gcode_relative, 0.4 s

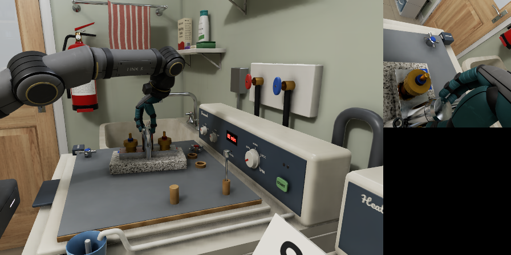R 537 164 131, 4 -6 -100, -48 87 -7, 35, tips 13 15 105, 20 63 105, 5 63 105. Base. Camera 414 -615 335, 31 92 -25, 95 -32 0

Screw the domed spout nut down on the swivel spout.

G91 G1 X0.2 Y-0.4 Z0.0 A0.0 B0.2 C-2.4 S12.5
M100 (thumb) -0.1 8.7 0.0
M100 (index) 0.0 -7.7 0.0
M100 (middle) 0.0 -6.7 0.1
